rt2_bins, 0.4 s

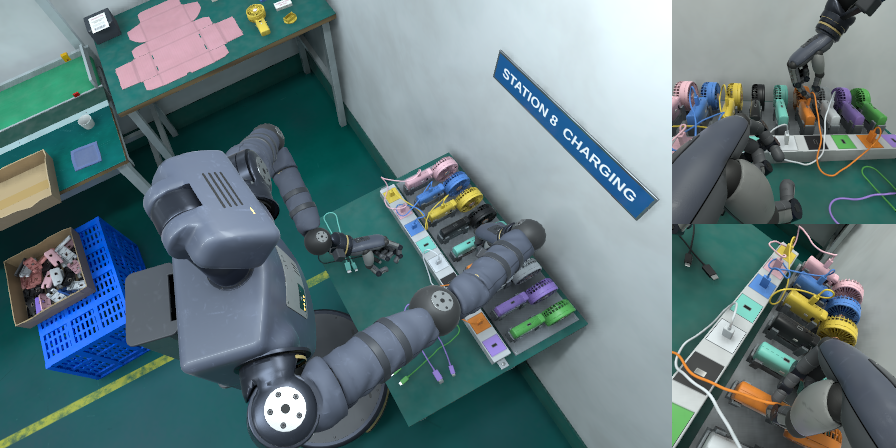R 587 68 103, -4 -22 -98, -18 96 -21, 0, tips 16 32 125, 19 45 121, 6 45 63, -10 43 56, -22 42 51. L 344 105 109, 39 -60 -70, -91 -39 -18, 11, tips 17 -28 107, 18 -66 108, 7 -44 74, -10 -40 66, -21 -39 60. Base. Camera 234 -307 1224, -1 47 -88, 96 -25 -14

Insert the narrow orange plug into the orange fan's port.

0 126 129 127 128 127 128 255 127 128 128 129 141 134 128 128 128 128 128 128 128 128 128 128 128 128 128 128 128 227 128 128 128 128 128 128 128 128 128 128 128 128 128 128 128 128 128 128
